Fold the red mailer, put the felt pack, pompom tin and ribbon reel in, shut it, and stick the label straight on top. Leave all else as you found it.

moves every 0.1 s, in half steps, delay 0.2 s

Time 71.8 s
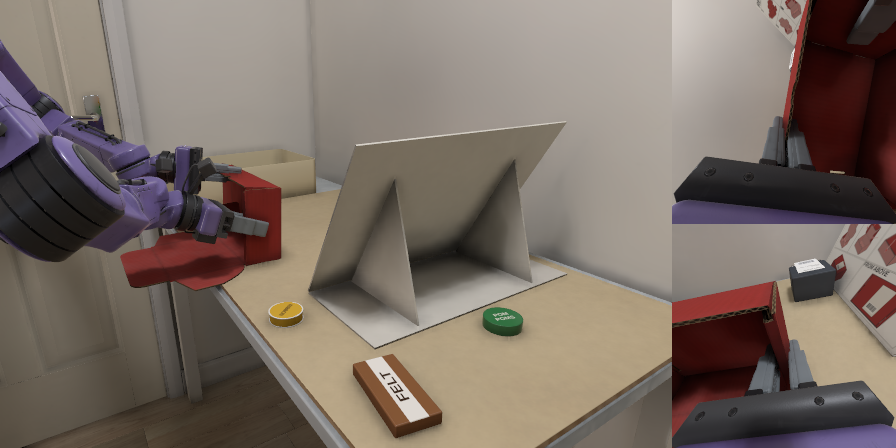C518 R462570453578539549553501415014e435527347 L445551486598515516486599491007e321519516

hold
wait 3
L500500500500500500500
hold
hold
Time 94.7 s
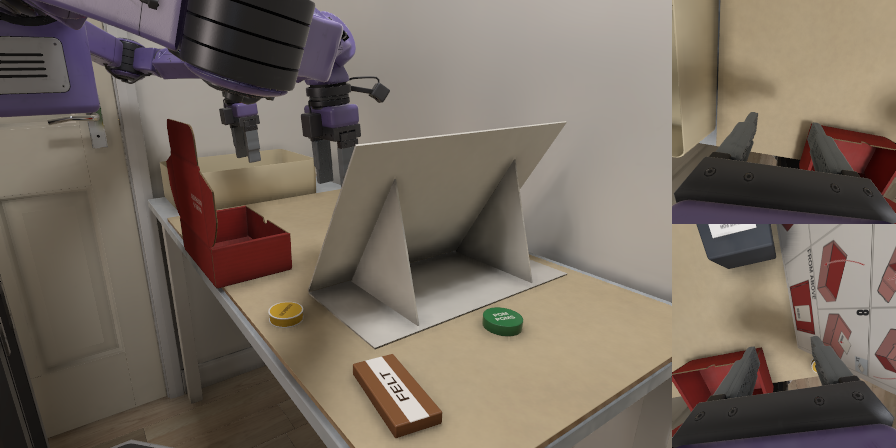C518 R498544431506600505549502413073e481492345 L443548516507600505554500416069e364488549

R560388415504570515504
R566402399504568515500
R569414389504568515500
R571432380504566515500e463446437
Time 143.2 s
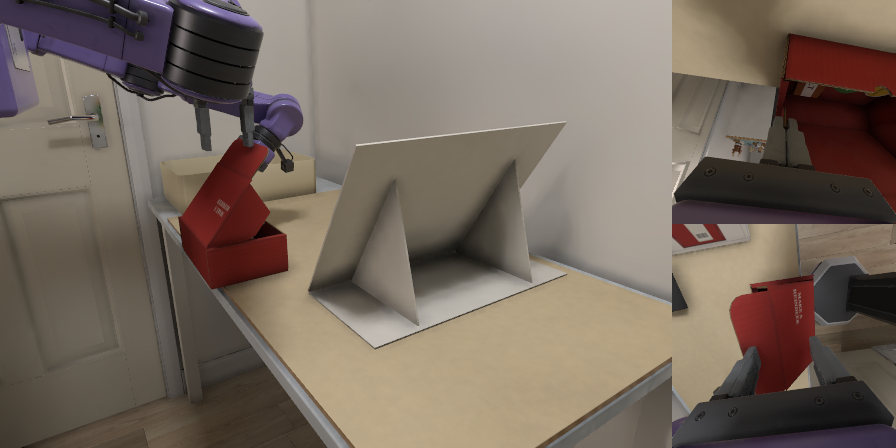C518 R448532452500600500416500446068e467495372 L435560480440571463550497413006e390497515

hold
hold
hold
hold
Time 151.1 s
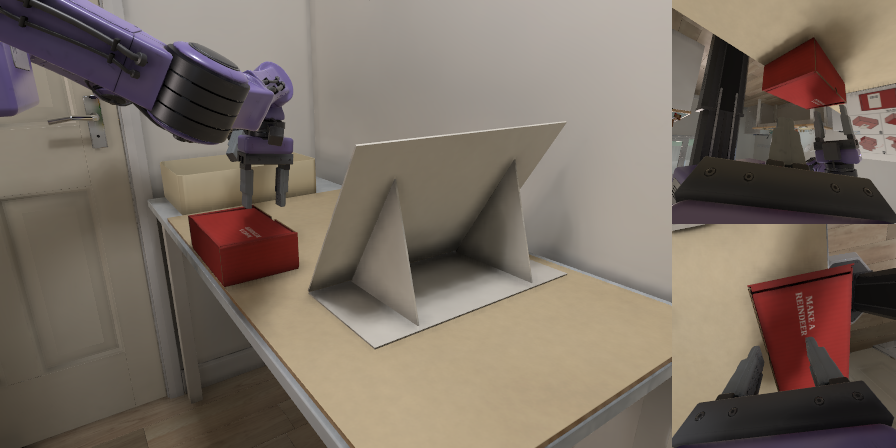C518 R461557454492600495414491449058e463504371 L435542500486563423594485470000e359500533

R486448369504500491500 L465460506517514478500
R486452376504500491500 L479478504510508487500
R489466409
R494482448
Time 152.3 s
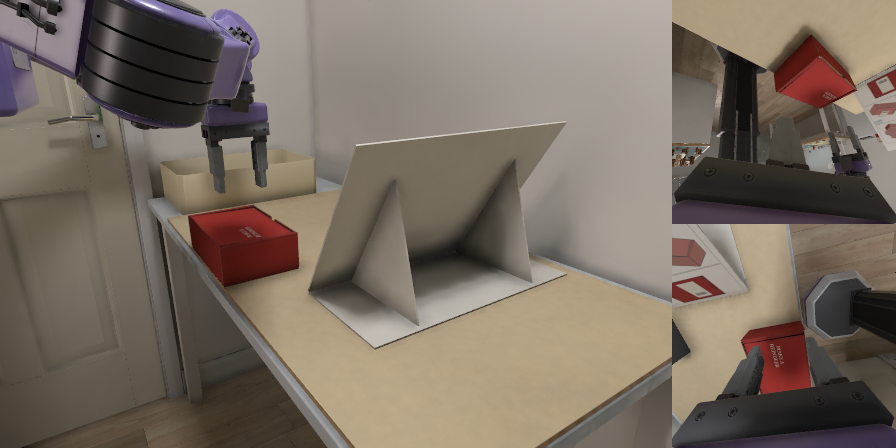C518 R459544426500600500414500449058e463498342 L429533502489574434587475457000e352495537

R504502498 B517499449
L505500496 B521499438
R502502497 B523499431
L502500497 B525498426
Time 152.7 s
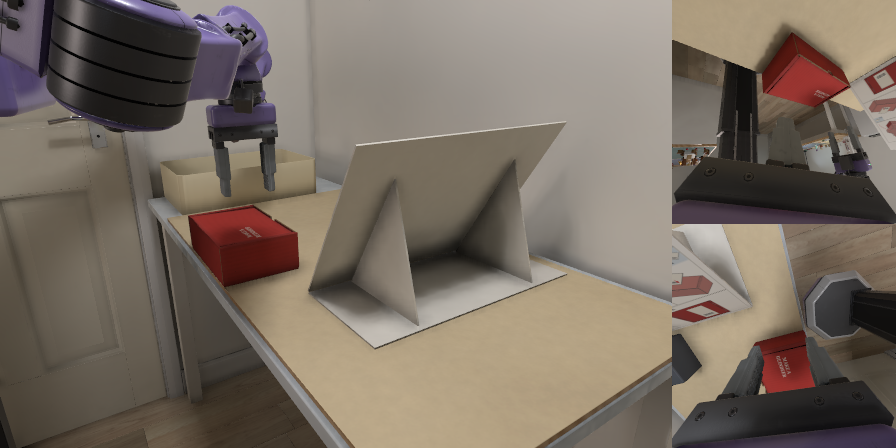C518 R464544418500600500409500458058e461498334 L442533496483574435582475449000e368495539

R500500497 L501500498500502500500 B526498422
B526498421
B525498424
B524498427
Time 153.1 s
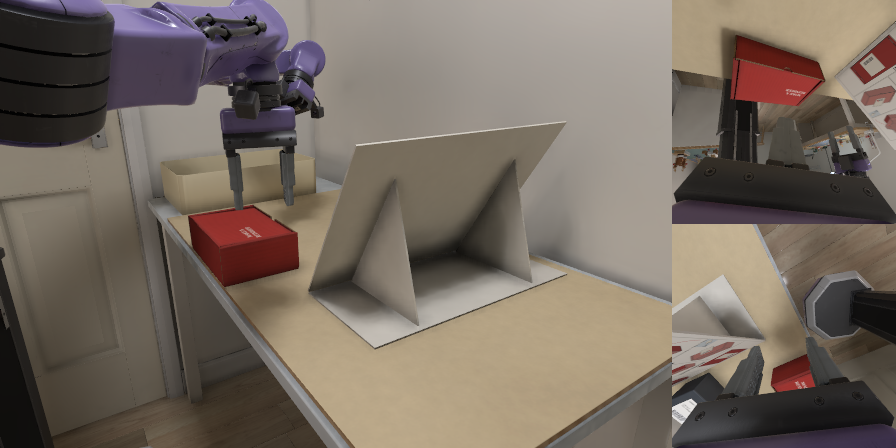C518 R473545398500600500402500478058e452498317 L468533479469574440570475433000e405495536

B522498434
B519499443
B516499453
R499498502 L498500503 B512499465
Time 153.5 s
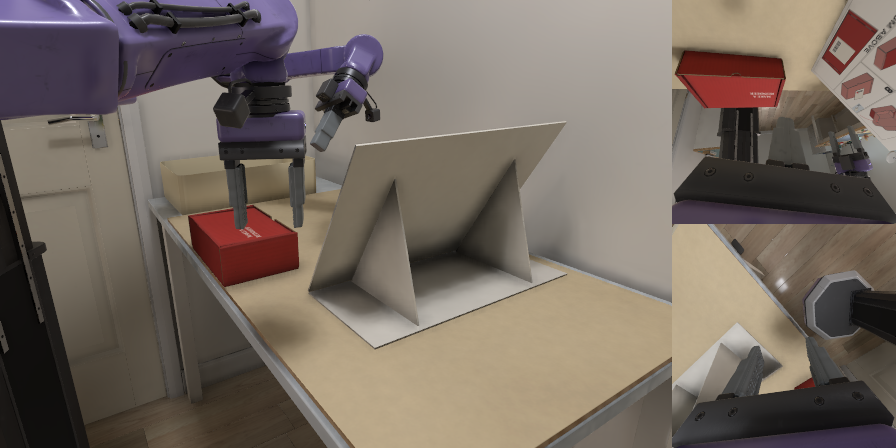C518 R478545376500600500400500500058e440498302 L490533457456574449553475419000e441495526

L498500503500498500500 B507499477
R500498503 B503500491
R499498504 L496498505
L496498505
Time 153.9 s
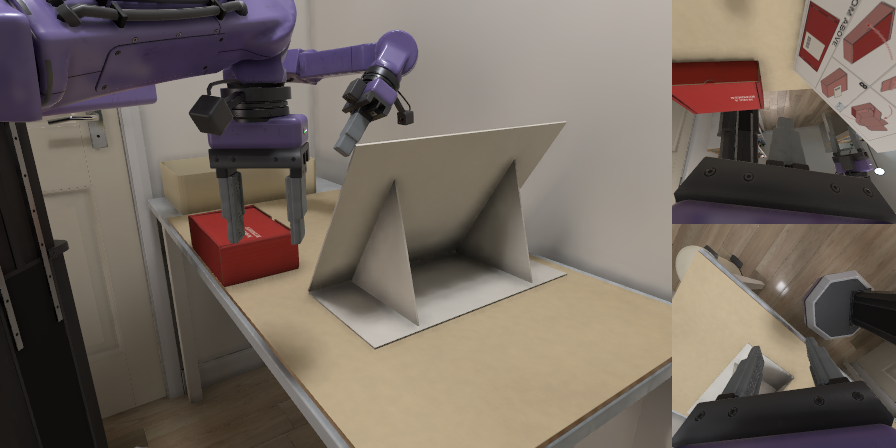C518 R479545365500600500401500510058e433498296 L500534444451574454544475414000e458495519

hold
hold
hold
R500498500 L500498500
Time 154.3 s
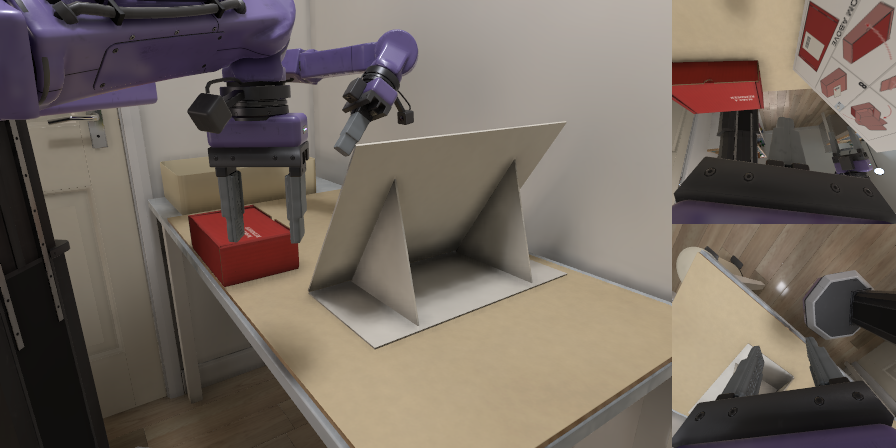C518 R479544366500600500401500511058e433498296 L500533445452574453545475414000e458495519

Re503504500 Le502506501
Re504510498 Le502512501
Re507516498 Le503520502
Re507520498 Le503524502
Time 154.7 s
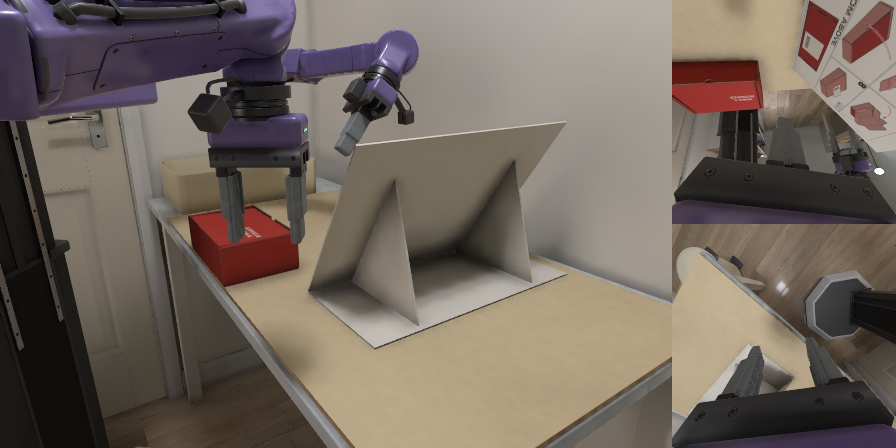C518 R479544366500600500401500511058e433498296 L500533444451574453545475414000e458495519

Re510524497 Le505528504
Re511528498 Le506534502
Re511528498 Le506536502
Re513528500 Le506534502
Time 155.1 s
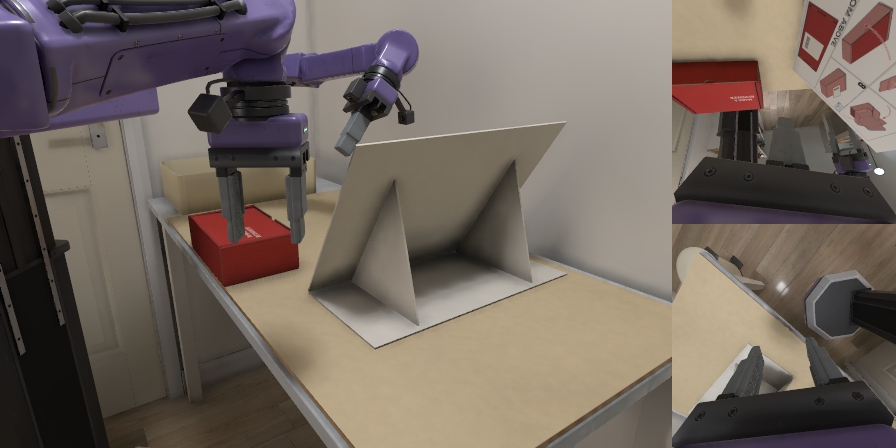C518 R479544366500600500401500511058e434501296 L500533444451574453545475414000e459498519

Re513526500 Le506532502
Re510522500 L500500500e504528501
R500500500e507518500 Le504522501
hold
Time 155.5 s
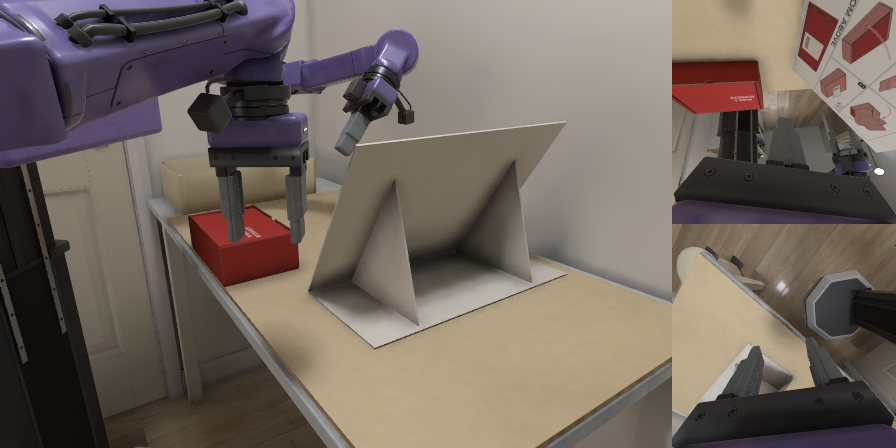C518 R479544366500600500401500511058e436505295 L500533444452574453545475414000e460504520

hold
hold
hold
R500502500 L496500519494486521510
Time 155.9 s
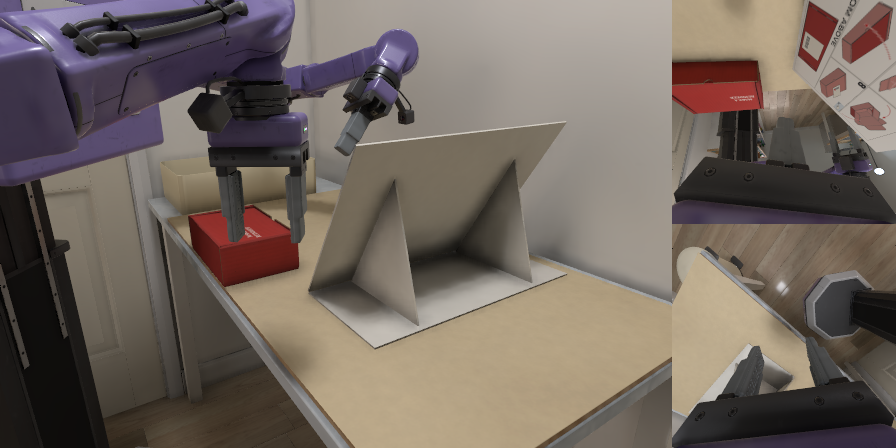C518 R479544366500600500401500511058e437508295 L500533444451574453545475414000e460507520

L494500538487472540509e472506527
L489504562482456564500e455510539
L487508573478448576504e447504547
L488510582477444583500
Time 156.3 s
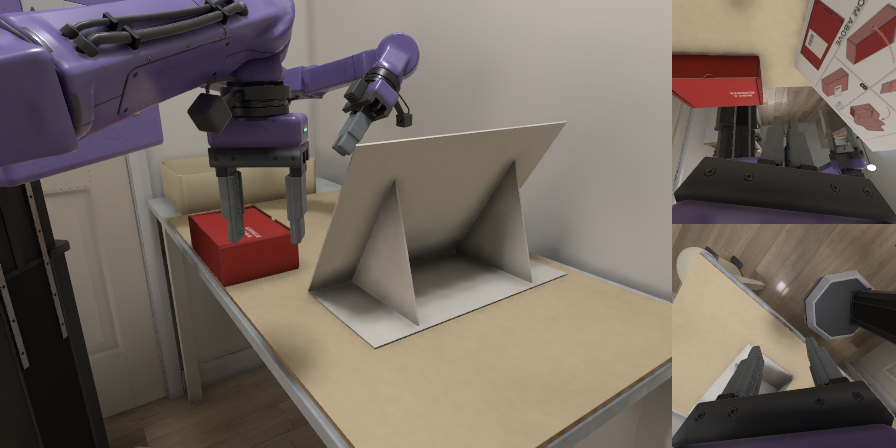C518 R479544365500600500401500511058e437508295 L499533447447566447555478419008e457507523

L493508585478444586506
R498500499 L505508586479446587500
L515510586480448586504
L526512585482450584500
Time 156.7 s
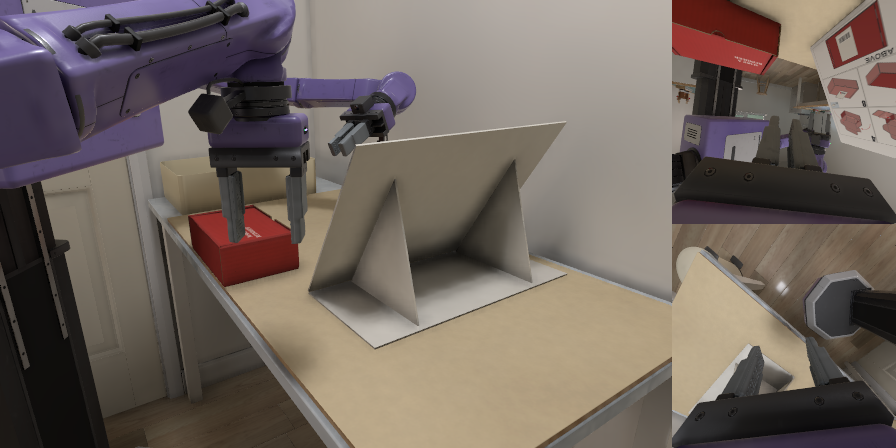C518 R479544366500600500401500511058e437508295 L498534459444538426579497438016e450508528

L536516585484452584505
L546522582486452582500
R500500500 L554528578490454580504
L563536570492454577500
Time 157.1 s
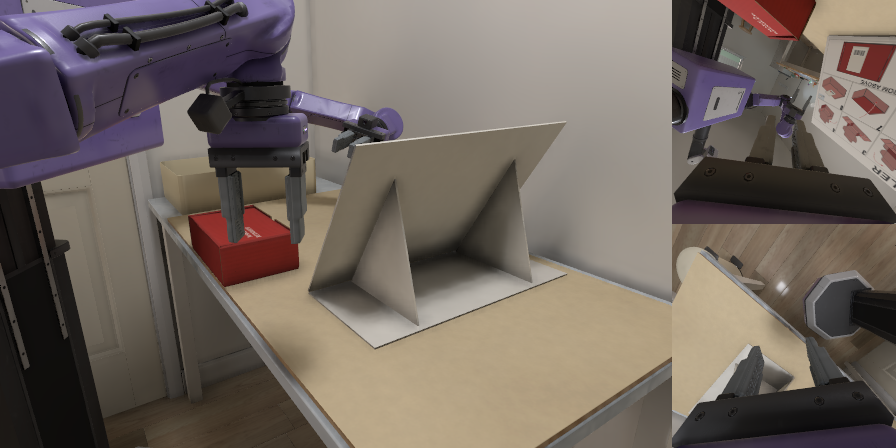C518 R479544366500600500401500511058e437508295 L502536474460502408586537464025e444511532

L570542563493456575500
L576548555496456572500
L579554548497456570500e504532481
L583558540499456567500
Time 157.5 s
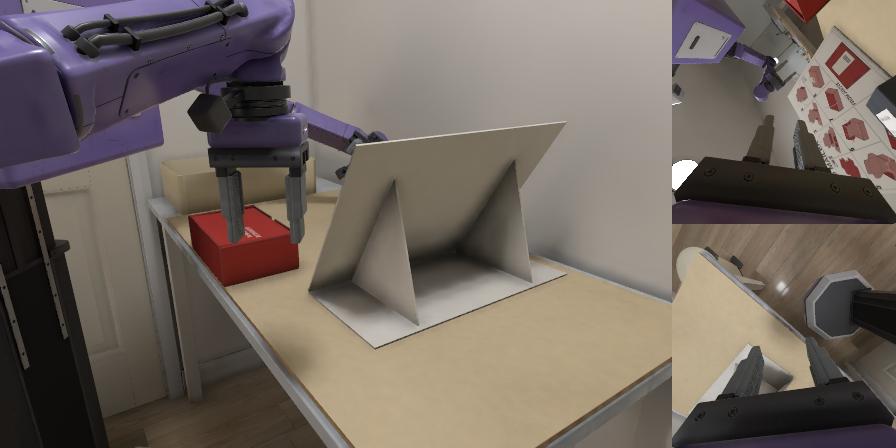C518 R479544366500600500401500511058e437508295 L510541484483487402572566479029e443513531

L585564534501456566500
L588566526502456564500
L588570519505456564500
L589572515507454560500
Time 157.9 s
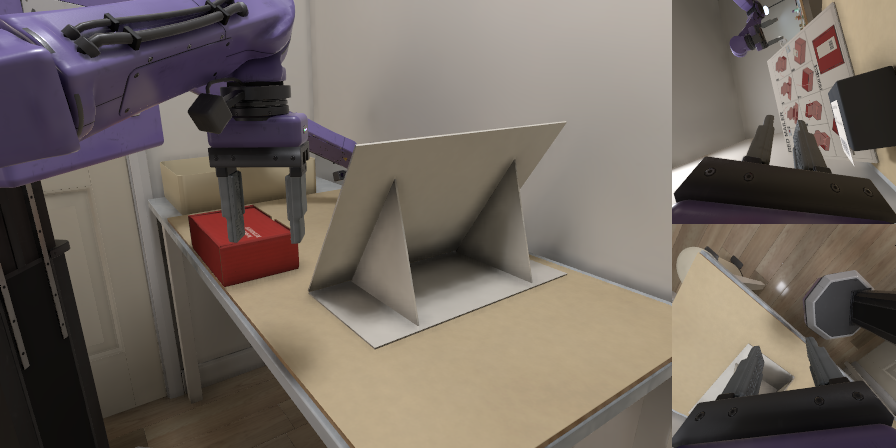C518 R479544366500600500401500511058e437508295 L525551492516486402542590494029e445519527

L586572510508454556500
L576562502507458548500
L562550497505466539500
L542530494503478525500
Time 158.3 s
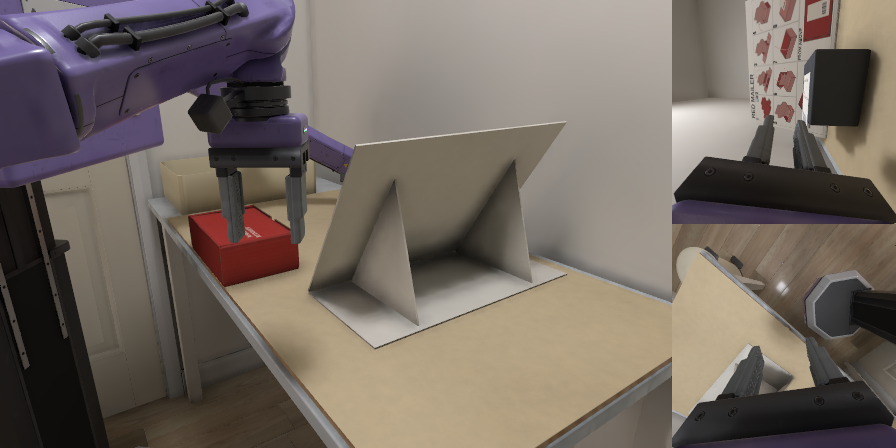C518 R479544366500600500401500511058e437508295 L537561494538497408515599503029e446520525

hold
hold
hold
L500500500
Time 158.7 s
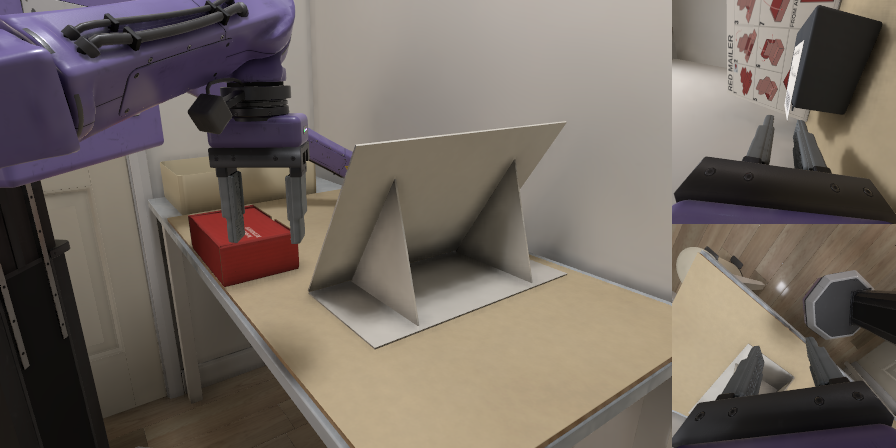C518 R479544366500600500401500511058e437508295 L545567494551506414497600505029e446521525

hold
L503502492
L513502480
L520502467
L525502461500502500500
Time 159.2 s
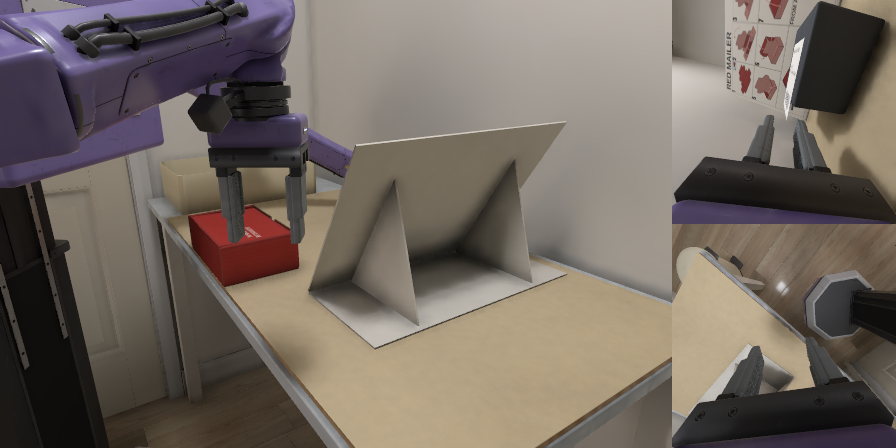C518 R479544366500600500401500511058e437508295 L545567494552507415496600506029e446521525

L524504458
L523504460
L520502467
hold
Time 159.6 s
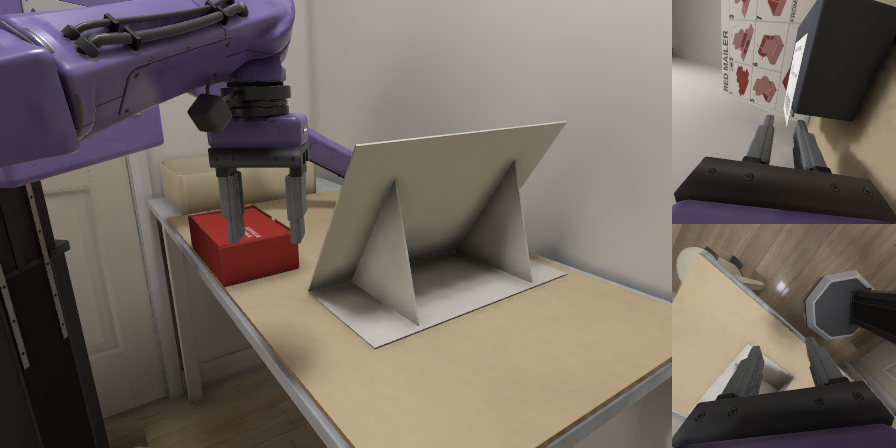C518 R479544366500600500401500511058e437508295 L548568488551507414496600506029e449522522

hold
hold
hold
L501500498500500500497
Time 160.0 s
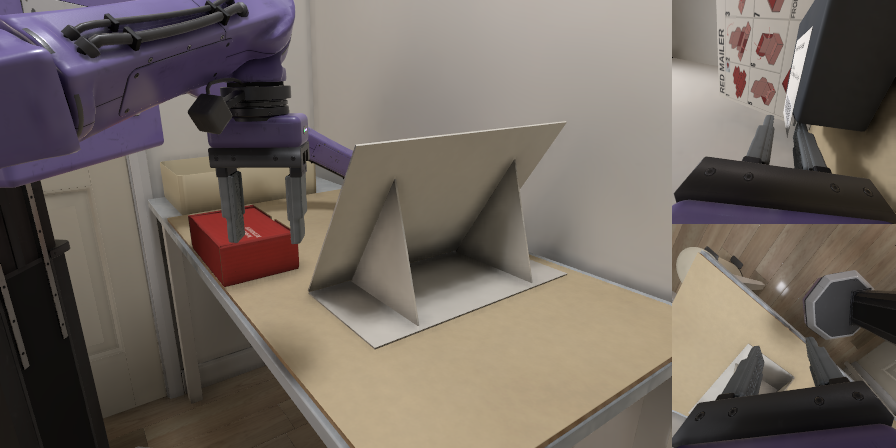C518 R479544366500600500401500511058e437508295 L551568484551507414496600506029e450523520

hold
L501500498500500500497
hold
L500498500500500500497
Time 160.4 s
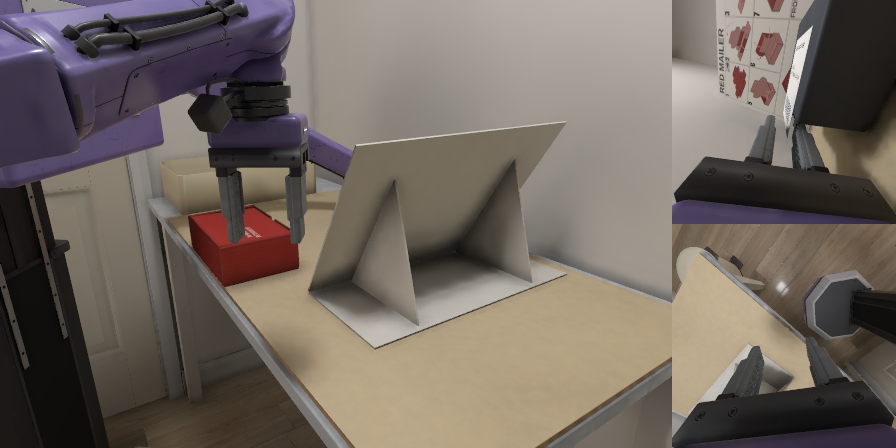C518 R479544366500600500401500511058e437508295 L551568484551507414496600506022e451523520

hold
L500498500500500500497
hold
L498500499500500500497
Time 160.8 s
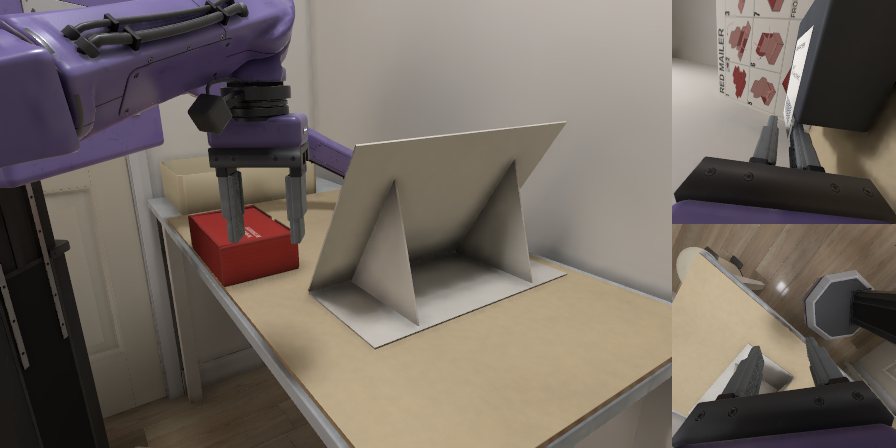C518 R479544366500600500401500511058e437508295 L551568484551507414496600506016e451523520

L499500502
L499500502500500500497
hold
L500500500500500500497
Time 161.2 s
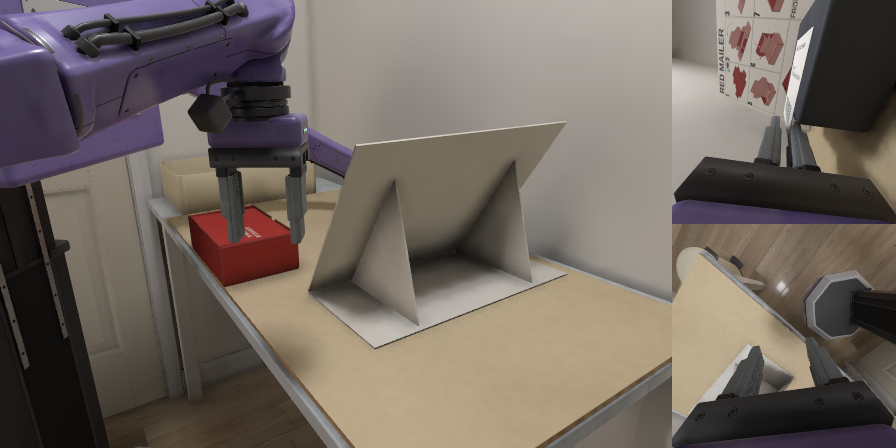C518 R479544366500600500401500511058e437508295 L551568484551507414496600506011e451523520

hold
L498500499500500500497
hold
hold
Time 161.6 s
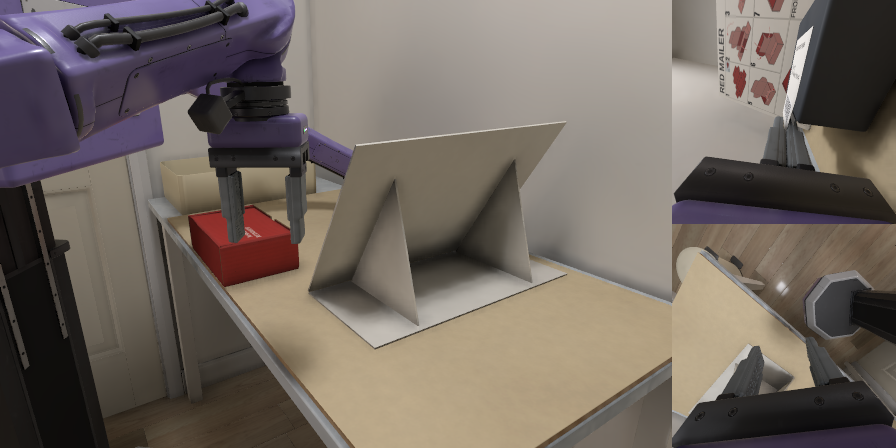C518 R479544366500600500401500511058e437508295 L551569484551507414496600506000e451523520

L501500498
hold
hold
hold
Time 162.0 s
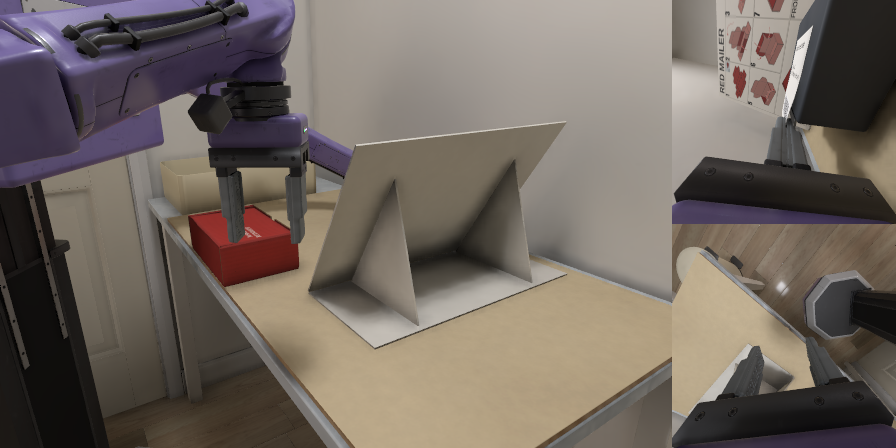C518 R479544366500600500401500511058e437508295 L551568484551507414496600506000e450523520

L500492497
L500482497
L500464497
L501450498
L503438500
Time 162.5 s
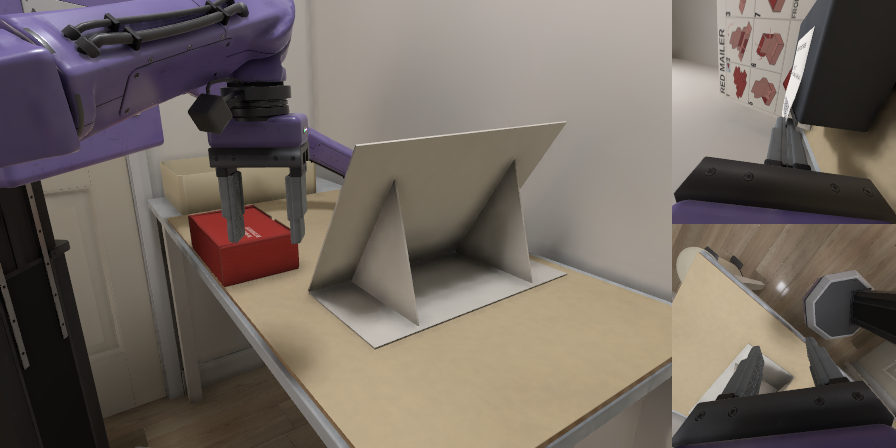C518 R479544366500600500401500511058e437508295 L551567484551507414496600506000e450523521

L500440500
L499454502
L498474503
hold
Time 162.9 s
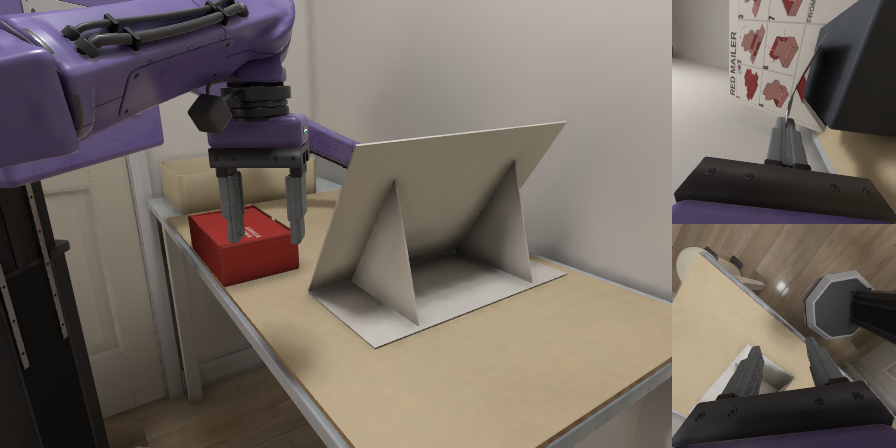C518 R479544366500600500401500511058e437508295 L551558484551507414496600506000e447517526

hold
hold
L500498500
R500490500e500490500 L500490500e496496499
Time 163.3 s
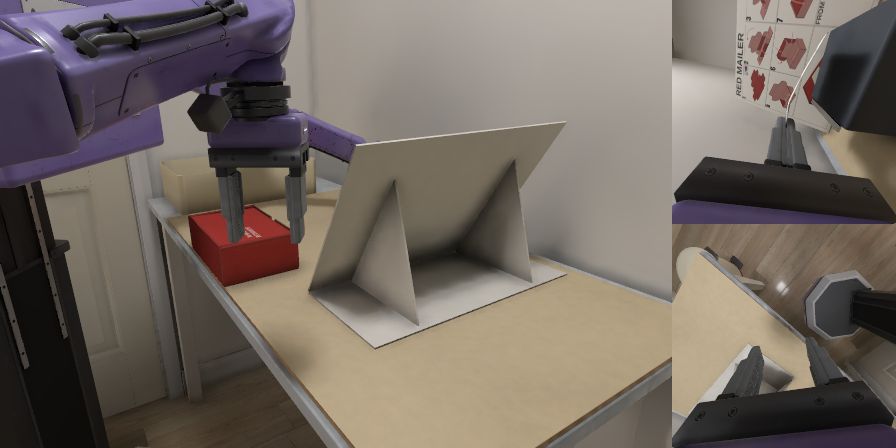C518 R479544366500600500401500511058e437508295 L551556484551507414496600506000e447517527

R500474500e500474500 L500474500e496482499
R500456500e500456500 L498456499e496462502
R500438500e503444500 L498438499e496446505
R498436499e503440500 L498436499e496440505
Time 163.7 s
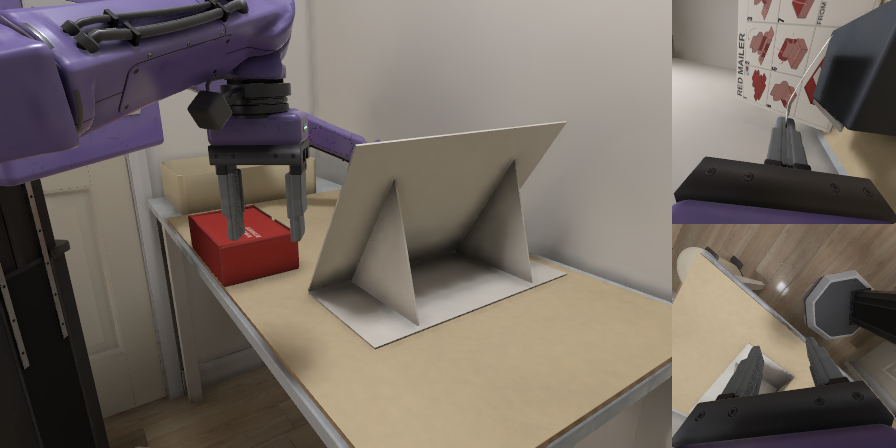C518 R479543366500600500401500511058e437507295 L551554484551507414496600506000e446516527

R500438500e502442501 L500438500e498442503
R498442499e500444500 L501442498e500444500
R500446500e498446499 L501446498e500446500
R500452500e498450499 L501452498e501450498
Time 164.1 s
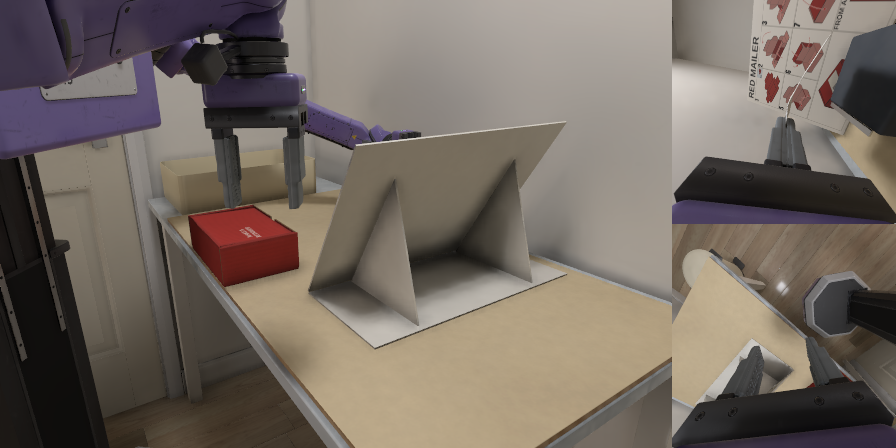C518 R479533366500600500401500511058e437498295 L551545484551507414496600506000e446507528

R500466500e497458500 L500464500e502458494
hold
hold
L500500500
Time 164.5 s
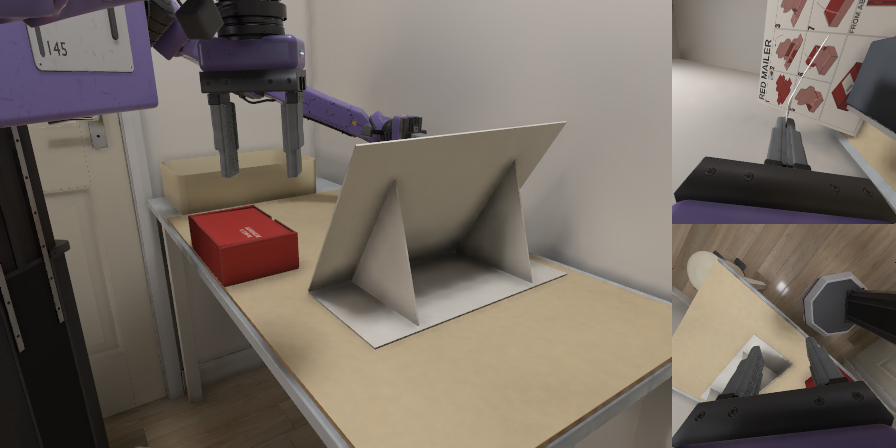C518 R479526366500600500401500511058e437490295 L551537484551507414496600506000e446499527

hold
hold
hold
B500500501
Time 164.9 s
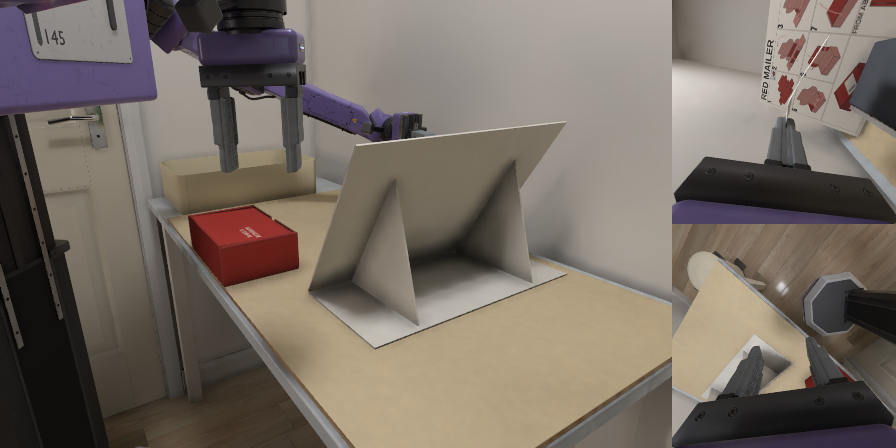C518 R479525366500600500401500511058e437488295 L551536484551507414496600506000e446498527

B498500508
B494500520
L498498503 B490500535
B487499548
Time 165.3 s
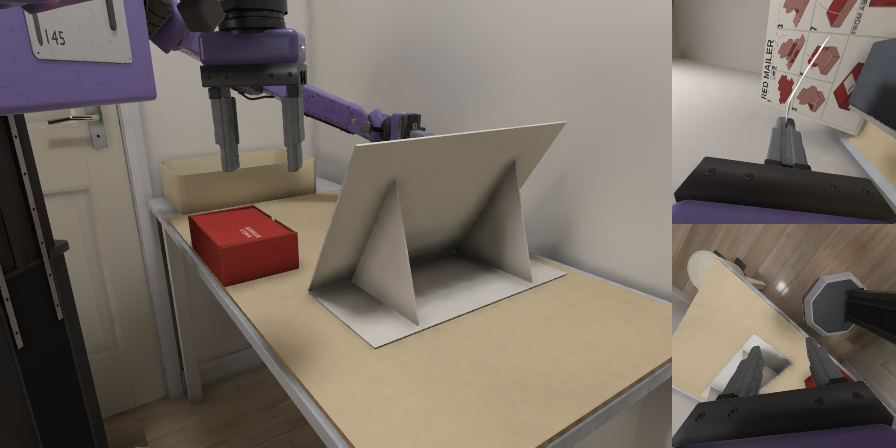C518 R479525367500600500400500509058e437488296 L550536486552507415496600506000e445498527

R496496505 B483499559
L496500505 B480499567
B479499573
L496498502500498500500 B478498578
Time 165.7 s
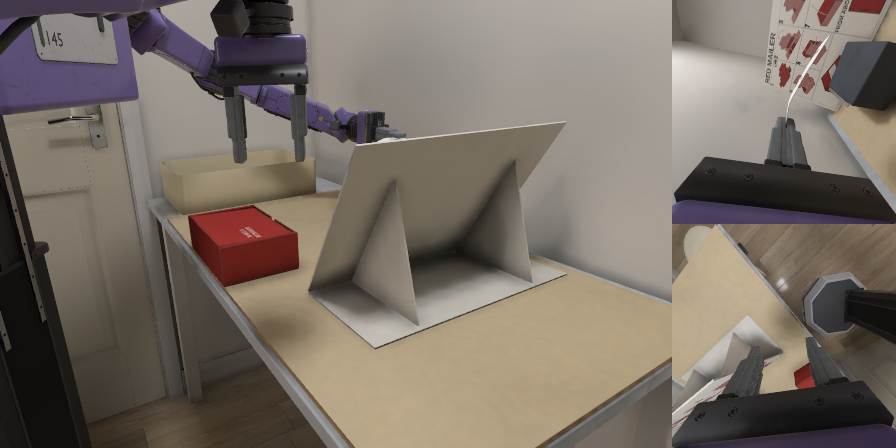C518 R479525382500600500400500495058e447488304 L531536510564507423495600505000e425498535

R500500500 B478498579
B478498575
B480499570
B481499563
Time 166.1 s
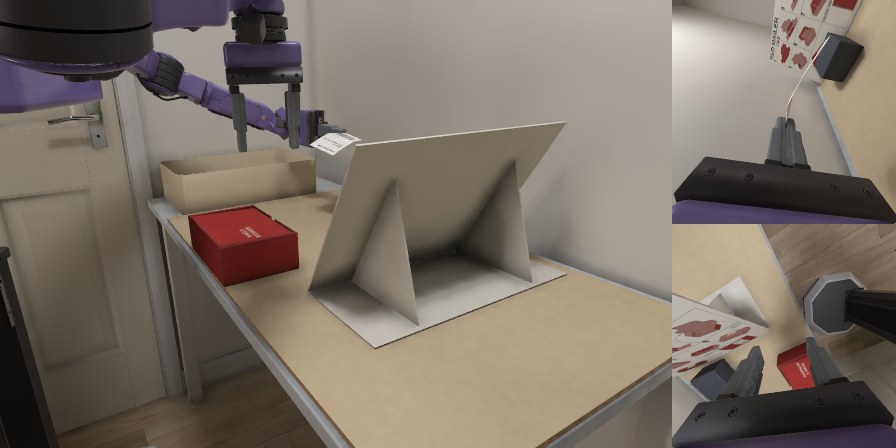C518 R474525404500600500404500473058e460488321 L496536541580507440494600504000e388498541

B484499554
L504500498 B488499542
R501500498 L504500498 B492500529
B496500514
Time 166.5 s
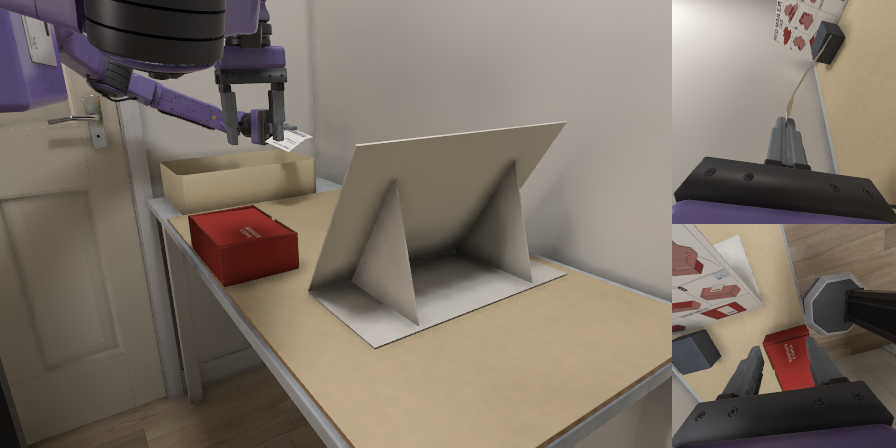C518 R467525420500600500410500457058e468488337 L465536559589507455494600503000e356498540

R504502495 L508500496500502500500
hold
hold
hold
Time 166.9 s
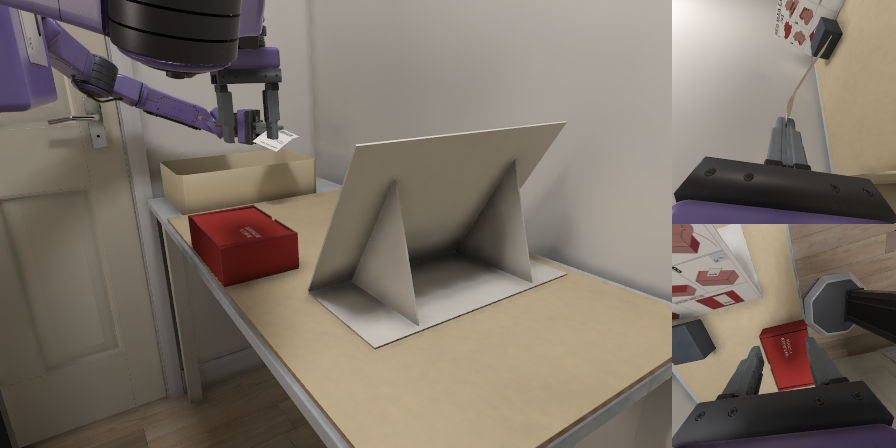C518 R465525423500600500412500453058e470488342 L458536562590507458494600503000e347498539

hold
R483514520513500510490 L482504471505522506500
R465528539524498518475 L468508436510546510500
R451548558535498527500 L469512391515568516500
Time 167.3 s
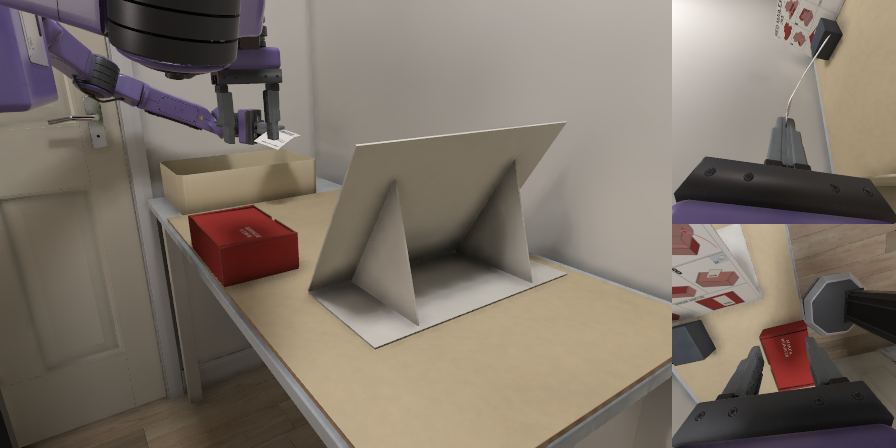C518 R465525423500600500412500453058e470488341 L459536561590507457494600503000e348498539

R443556569541498529485 L478514360517580518500
R439564574538498526500 L488514340517582518500
R439566574532498521488 L493514334515578516500
R440568573520498513500 L490516334510566513500
